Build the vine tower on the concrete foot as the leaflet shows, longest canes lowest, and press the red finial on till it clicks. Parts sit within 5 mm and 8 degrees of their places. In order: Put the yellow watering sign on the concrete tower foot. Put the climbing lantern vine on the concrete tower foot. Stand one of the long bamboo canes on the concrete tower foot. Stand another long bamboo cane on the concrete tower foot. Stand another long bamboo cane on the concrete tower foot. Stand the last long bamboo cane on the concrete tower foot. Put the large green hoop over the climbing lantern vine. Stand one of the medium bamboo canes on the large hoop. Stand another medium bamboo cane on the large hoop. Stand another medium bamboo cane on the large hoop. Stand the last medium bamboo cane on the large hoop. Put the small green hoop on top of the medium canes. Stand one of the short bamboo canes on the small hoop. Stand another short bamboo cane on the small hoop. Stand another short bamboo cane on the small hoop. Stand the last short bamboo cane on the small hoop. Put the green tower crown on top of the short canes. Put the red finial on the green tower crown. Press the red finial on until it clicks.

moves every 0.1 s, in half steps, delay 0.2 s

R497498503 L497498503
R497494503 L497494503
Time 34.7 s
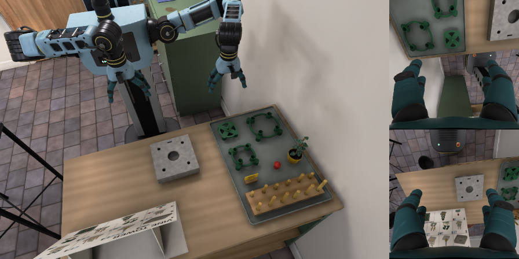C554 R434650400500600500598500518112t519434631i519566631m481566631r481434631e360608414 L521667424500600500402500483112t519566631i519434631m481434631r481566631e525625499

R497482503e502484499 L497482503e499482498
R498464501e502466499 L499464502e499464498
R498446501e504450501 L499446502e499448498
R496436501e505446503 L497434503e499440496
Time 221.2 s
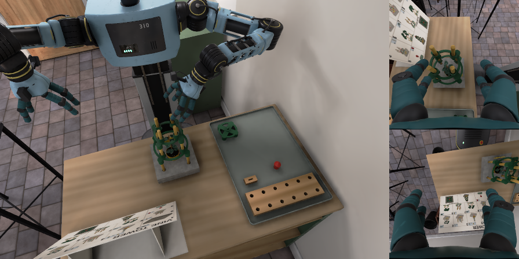C554 R391626362500600500599500517112t519434631i519566631m481566631r481434631e335597407 L475662392438576480471502596094t519555631i519445632m481445631r481555631e560635458

L592588547512500463500
L592588547512500463500
L592590547512500463500
L592590547511500464500
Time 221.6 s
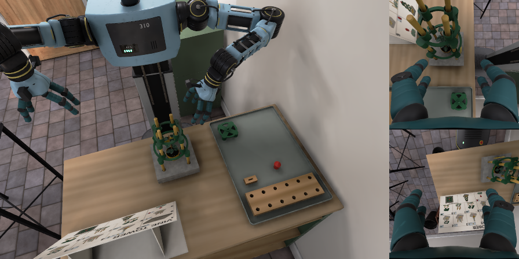C554 R391626362500600500599500517112t519434631i519566631m481566631r481434631e335597407 L492676399454588485471501596095t519556631i519444631m481444631r481556631e563631469

L590592547511500464500
L586594546511500464500
L583598543512500463500
L575606539512500463500
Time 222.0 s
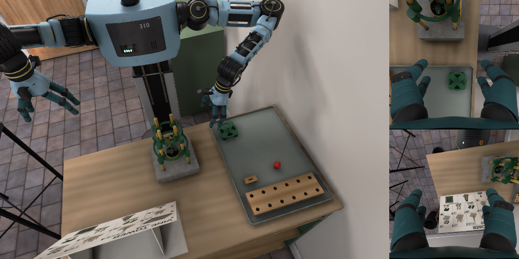C554 R391626362500600500599500517112t519434631i519566631m481566631r481434631e335597407 L508692407473596491472501596095t519556631i519444631m481444631r481556631e563627476

L564610534511500466500
L544600523508500475500
L523580514504500484500
L508548508
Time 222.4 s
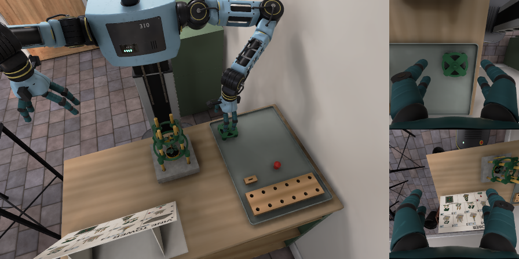C554 R391626362500600500599500517112t519434631i519566631m481566631r481434631e335597407 L522710414493600498472500596095t519556631i519444631m481444631r481556631e563629476

L502522506
hold
hold
hold
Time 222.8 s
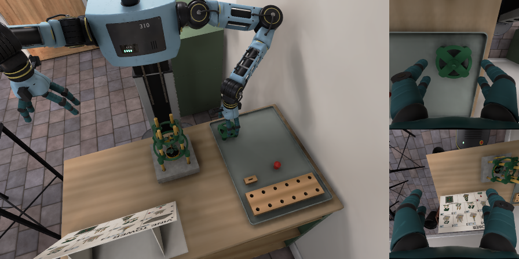C554 R391626362500600500599500517112t519434631i519566631m481566631r481434631e335597407 L525721416500600500471500596095t519556631i519444631m481444631r481556631e563634475

L498520501
L498540499
L498556501e494526479
L498554501
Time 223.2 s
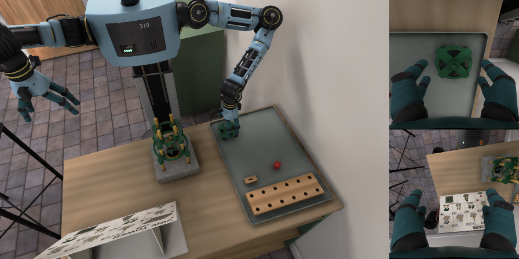C554 R391626362500600500599500517112t519434631i519566631m481566631r481434631e335597407 L525723416500600500472500596095t519556631i519444631m481444631r481556631e563634474

L501536502
hold
hold
Lt500496500i500504500m500505500r500494500
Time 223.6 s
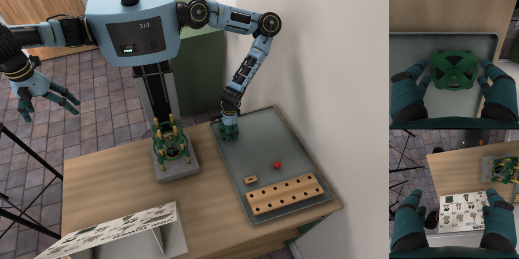C554 R391626362500600500599500517112t519434631i519566631m481566631r481434631e335597407 L525731415500600500472500596095t519556631i519444631m481444631r481556631e562638471

hold
L498500501t500496500i500504500
Lt500496500i500504500m500505500r500495500
Lt500496500i500505500m500505500r500494500
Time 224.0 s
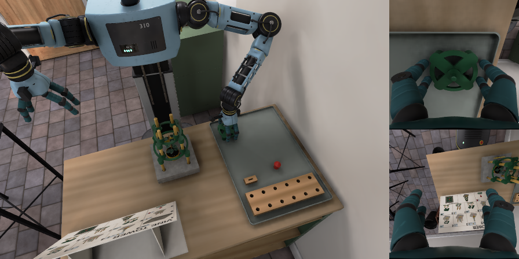C554 R391626362500600500599500517112t519434631i519566631m481566631r481434631e335597407 L525731415500600500472500596089t519553631i519447631m481448631r481552631e562638471

Lt500496500m500505500
Lt500496500i500505500m500505500r500494500
Lt500496500i500505500m500501500r500499500
Lt500496500m500499500
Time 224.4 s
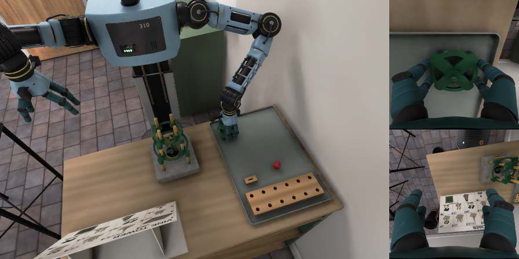C554 R391626362500600500599500517112t519434631i519566631m481566631r481434631e335597407 L525731415500600500472500596079t519547631i519452631m481452631r481547631e562639471

Lt499500500i500501500m500502500r500498500
Lt500496500i500507500m500509500r500491500
Lt500492500i500513500m500516500r500485500
Lt500489500i500517500m500518500r500481500
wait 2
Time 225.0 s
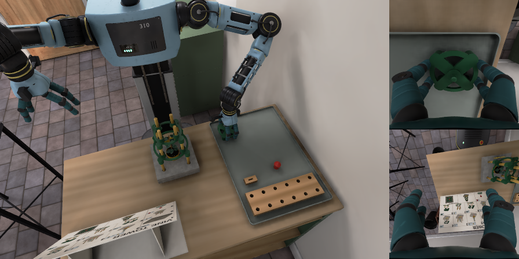C554 R391626362500600500599500517112t519434631i519566631m481566631r481434631e335597407 L525731415500600500472500596075t519545631i519454631m481454631r481546631e562639471

L498472501
L496442501
L491406496r500483499
L481384493
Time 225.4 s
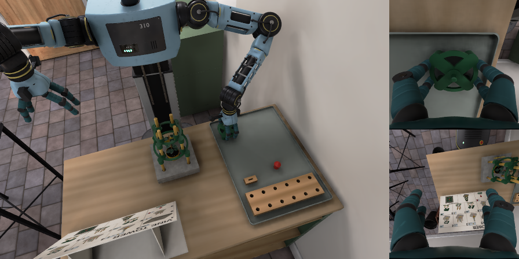C554 R391626362500600500599500517112t519434631i519566631m481566631r481434631e335597407 L525729415500600500472500596074t519544631i519455631m481454631r481545631e562638471

L470372483
L461370478
L448376471
L439382467
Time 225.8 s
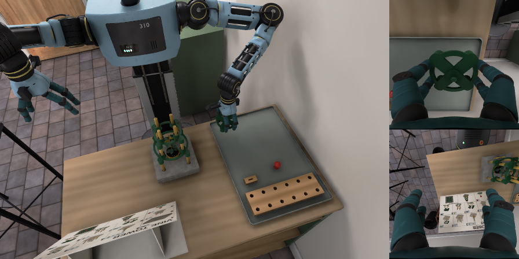C554 R391626362500600500599500517112t519434631i519566631m481566631r481434631e335597407 L522709413500600499471501596074t519544631i519455631m481454631r481545631e563632474

L431388461
L424392457
L418398452e469526384
L411402450e458518373
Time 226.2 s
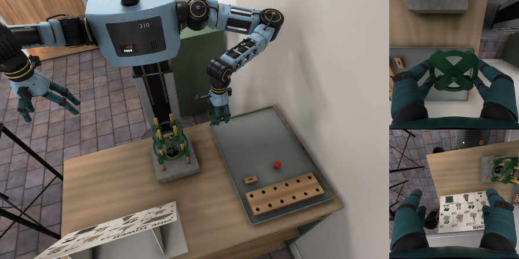C554 R391626362500600500599500517112t519434631i519566631m481566631r481434631e335597407 L511689407500600500471500596074t519544631i519455631m481454631r481545631e562633467

L407408449e451498370
L404412446e443472373
L401416445e437442379
L401420445e435420394
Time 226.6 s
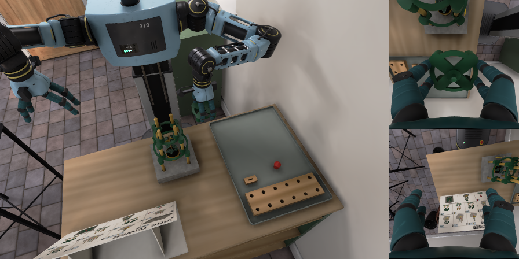C554 R391626362500600500599500517112t519434631i519566631m481566631r481434631e335597407 L496673398500600500471500596074t519544631i519455631m481454631r481545631e556637447

Re501502498 L399426443e426408407
L399434443e418418417
L404456446e418444430
L414482452e424474443
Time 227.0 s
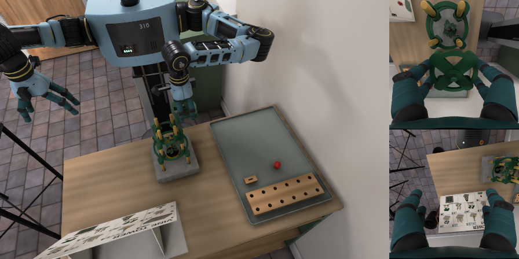C554 R391626362500600500599500517112t519434631i519566631m481566631r481434631e335597407 L479659388501600501472499596074t519544631i519455631m481454631r481545631e545625427

L439512467e446494463
Re502496499 L464532481e468510482
L486530494
L498518501
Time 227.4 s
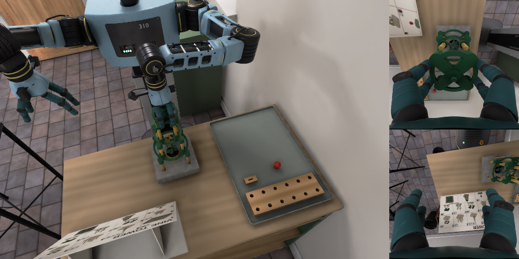C554 R390627362500600500599500517112t519434631i519566631m481566631r481434631e335597407 L465657380501600501472499596074t519544631i519455631m481454631r481545631e531617416

hold
hold
hold
L501506502500498500500
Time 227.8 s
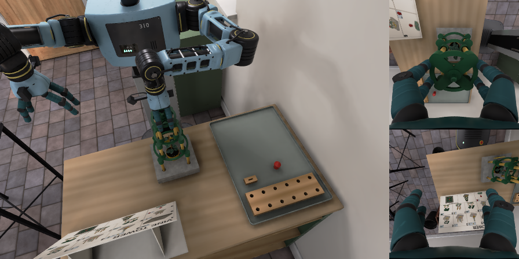C554 R391626362500600500599500517112t519434631i519566631m481566631r481434631e335597408 L464660379500600500472500596074t519544631i519455631m481454631r481545631e530619415

L503512503
L504522505
L504526505
L501530504
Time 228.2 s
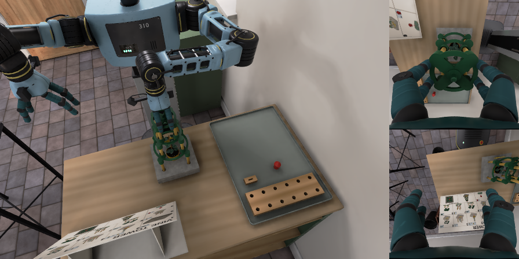C554 R391626362500600500599500517112t519434631i519566631m481566631r481434631e335597408 L464661379500600500471500596074t519544631i519455631m481454631r481545631e530619415

L501528502
L501520502
hold
hold
